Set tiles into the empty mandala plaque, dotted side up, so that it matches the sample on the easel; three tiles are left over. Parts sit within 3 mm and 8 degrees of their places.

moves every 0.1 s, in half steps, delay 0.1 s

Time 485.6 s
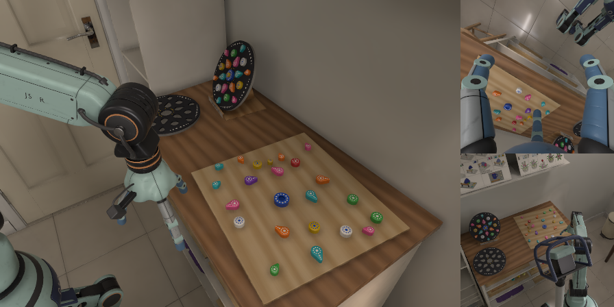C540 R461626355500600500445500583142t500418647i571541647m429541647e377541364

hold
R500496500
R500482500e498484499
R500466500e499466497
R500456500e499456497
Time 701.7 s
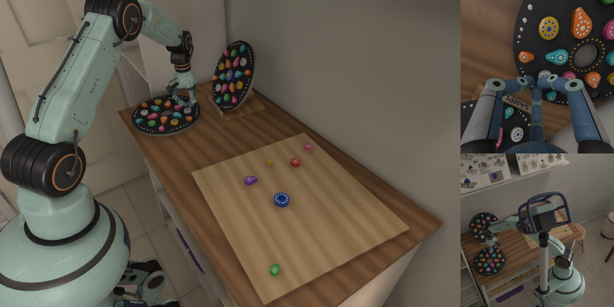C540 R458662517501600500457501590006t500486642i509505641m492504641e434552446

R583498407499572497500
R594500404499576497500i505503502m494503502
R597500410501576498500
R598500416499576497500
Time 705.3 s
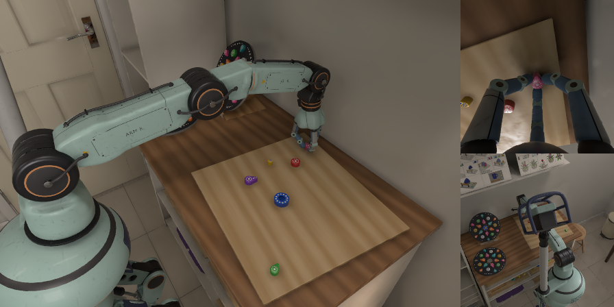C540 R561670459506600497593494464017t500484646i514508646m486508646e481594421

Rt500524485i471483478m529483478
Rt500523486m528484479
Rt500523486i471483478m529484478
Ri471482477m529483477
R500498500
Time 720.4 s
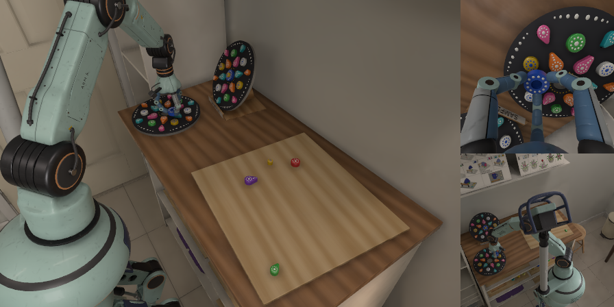C540 R437662515501600499445501583037t500473645i522513646m477513645e423549448

R466514540
R485516519
R496514507
R499508502502502501500
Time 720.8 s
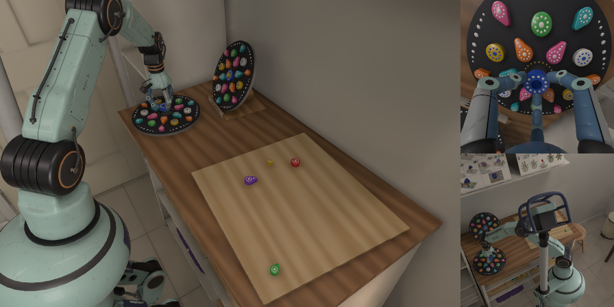C540 R431665523501600499445501584037t500473645i522513646m477513645e420553452

R500502500
hold
hold
Ri472482482m527483483
hold
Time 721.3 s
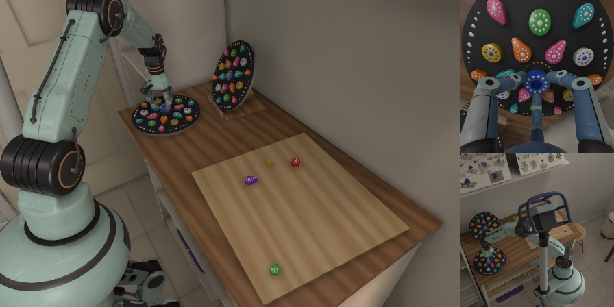C540 R431666523500600500446500584037t500473645i522513646m477513645e421553452

hold
R500506500
R499512502
R499514502499500502500
R500514500
R502512501
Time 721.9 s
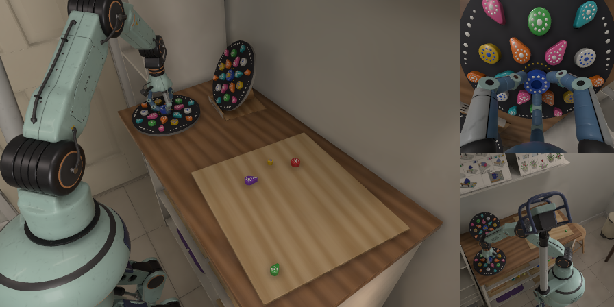C540 R430668524500600500446500584037t500473645i522513646m477513645e421555453

R500508500
R500506500
R500504500
hold
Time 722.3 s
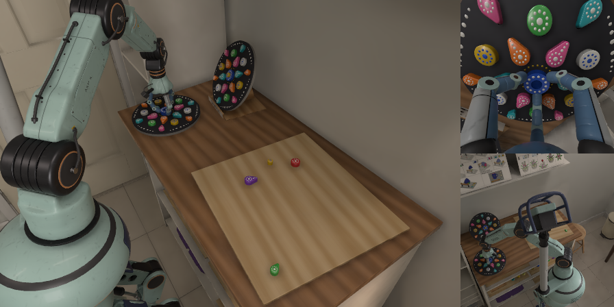C540 R430670524500600500446500584037t500473645i522513646m477513645e421556454

hold
Rt500517493i478485488m522487489
Rt500506498i492495497m508495497
Rt500499500i501500500m499500500
Rt500497500i502502500m497502500
Rt500496500i503502500m496502500
R500502500
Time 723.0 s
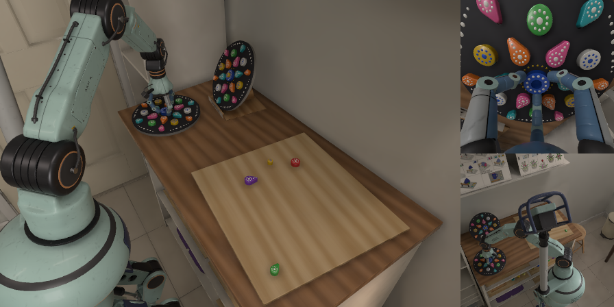C540 R431670524500600500446500584043t500470646i525514646m474514646e421556454

Rt500499500i502501500
Ri504502500m499501500
R500500500m499501500
R500492500i504502500
R501480498t500504501i497498501m503498501
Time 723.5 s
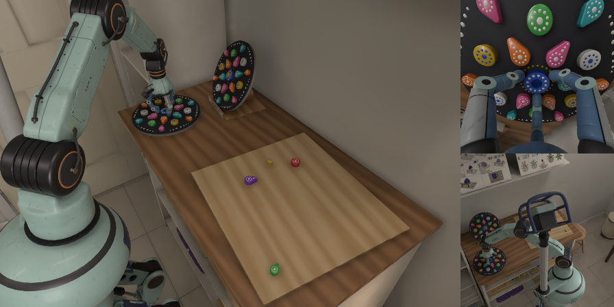C540 R431670524500600500446500584047t500468646i528516646m473516646e421556454

R504470498t500502500i497499500m502499500
R509466492t500512496i483490494m516491494
R530474476t500504500i496498500m504498500
R552482456500502500500i498499501
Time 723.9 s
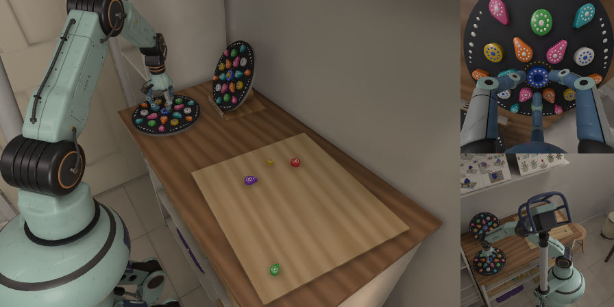C540 R432664522500600500446500584031t500475644i520512644m480511644e422551450

R575490437500504500500t500499502i501501503m498501503
R589496424500506500500t500502501i499499501m501499501
R597500419500506500500t500508497i490494496m510494496
R599500418498506499500t500520491i475485485m525486486
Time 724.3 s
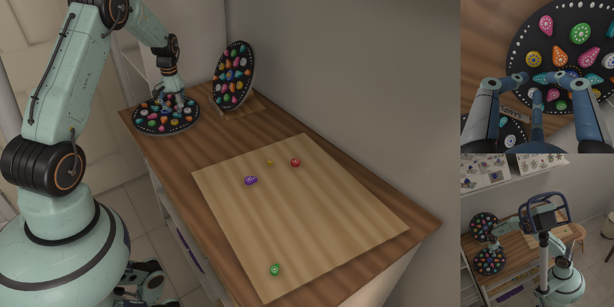C540 R449662508500600500449499586031t500476646i520511646m480511646e431545441

R601500415498506499500t500504499i494496498m506497498
R599500414498504499500t500509497i488493494m511494494
R597500417498504499500t500489505i513509507m487508507
R600500417498506499500t500491504
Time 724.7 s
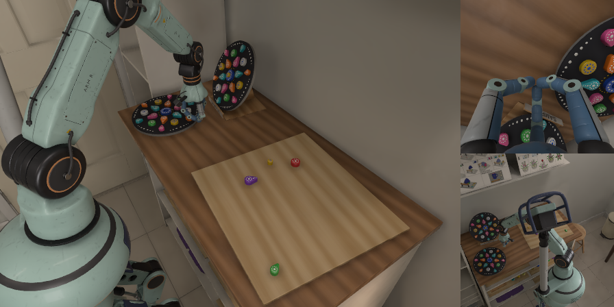C540 R471662489500600500452500588002t500488642i506503640m493504640e440541431

R600500417500506500500i512508506
R600500417500506500500
R600500417499506497500
R600500417499504497500
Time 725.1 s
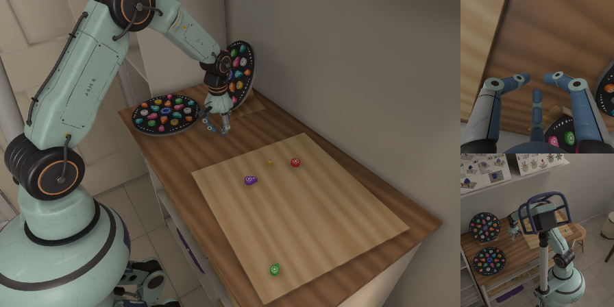C540 R493662471499600501456499590027t500478646i519511646m481510646e450541423

R601500415498504499500
R601500415498506499500
R596500421498506499500
R584504428498504499500
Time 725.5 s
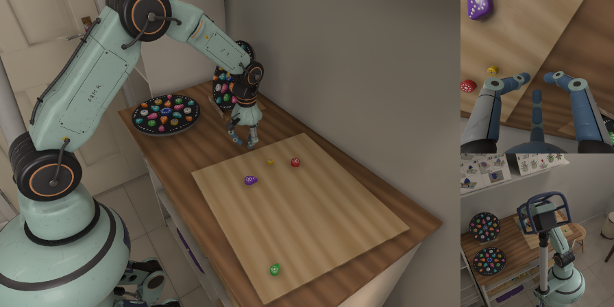C540 R512662455500600500459499591028t500478647i519511647m481511646e457544417

R565510447499504497500
R540516465
R521516484
R507514495
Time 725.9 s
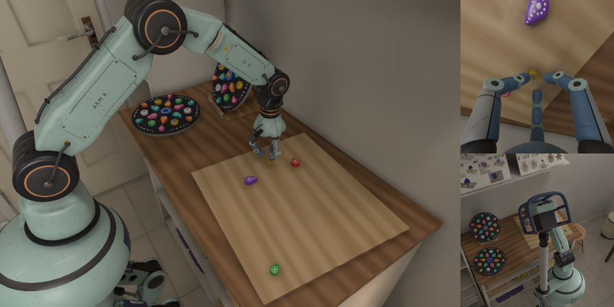C540 R527664443500600500461500592028t500478647i519511647m481511646e464548412

R501508498
hold
hold
hold
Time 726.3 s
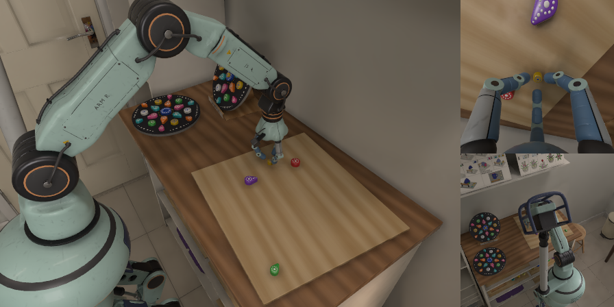C540 R528666442500600500461500592028t500478647i519511647m481511646e465549412

hold
R502508501
R502518501
R500520500
R500516500
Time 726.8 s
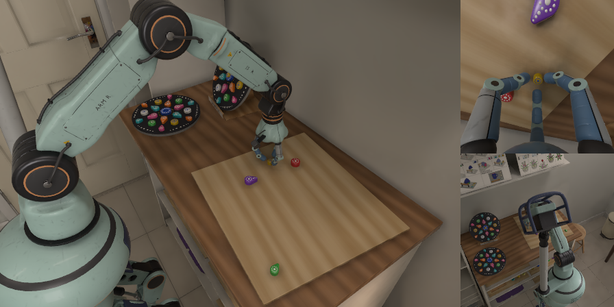C540 R528669442500600500461500592028t500478647i519511647m481511646e466551413

R500510500
R500508500t500505500i496497500m504498500
hold
Rt500505500i495497500
